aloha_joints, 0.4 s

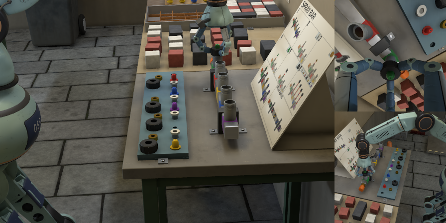R joints -18 47 64 -2 62 -93, 596 203 102, 1 1 -100, -38 93 0, 36, tips 0 -26 132, 23 13 132, -23 14 132. Torso joints 282. Base. Camera 447 -1407 647, -1 91 -41, 100 -1 -4
[-0.321, 0.815, 1.111, -0.042, 1.080, -1.622, 0.26, 0.000, -0.026, 0.132, 0.023, 0.013, 0.132, -0.023, 0.014, 0.132, 0.282, 0.000, 0.000, 0.000]

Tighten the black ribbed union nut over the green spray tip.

[-0.321, 0.818, 1.103, -0.041, 1.091, -0.720, 0.15, 0.000, -0.019, 0.129, 0.012, 0.007, 0.126, -0.013, 0.008, 0.127, 0.282, 0.000, 0.000, 0.000]
